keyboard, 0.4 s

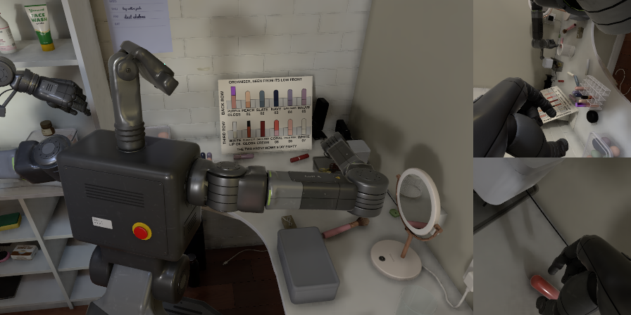R 414 828 954, 5 98 -20, 97 0 25, 20, tips 15 22 125, 16 71 126, 6 44 74, -10 40 66, -21 40 59. L -466 510 956, 25 80 54, -95 10 29, 20, tips 15 -22 125, 16 -71 126, 6 -43 74, -10 -40 66, -21 -39 59. Base. Camera 862, 0 58 82, 100 1 0

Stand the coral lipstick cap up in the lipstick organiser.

R> d1 f16 w1
